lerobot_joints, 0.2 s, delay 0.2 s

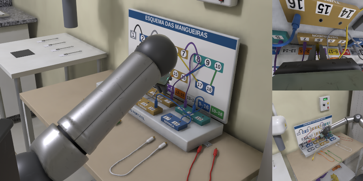R joints 51 58 55 81 -84 46 65, 719 -279 93, 48 -33 -81, 57 82 0, 11. Torso joints 458. Base. Camera -427 -232 639, 90 5 -43, 6 -100 1
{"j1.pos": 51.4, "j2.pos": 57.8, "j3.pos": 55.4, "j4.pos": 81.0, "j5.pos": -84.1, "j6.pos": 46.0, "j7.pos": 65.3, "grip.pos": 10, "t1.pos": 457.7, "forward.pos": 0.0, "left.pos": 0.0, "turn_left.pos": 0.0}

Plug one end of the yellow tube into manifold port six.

{"j1.pos": 50.9, "j2.pos": 58.9, "j3.pos": 54.5, "j4.pos": 80.7, "j5.pos": -84.5, "j6.pos": 45.4, "j7.pos": 65.5, "grip.pos": 0, "t1.pos": 457.2, "forward.pos": -0.1, "left.pos": 0.0, "turn_left.pos": 0.0}
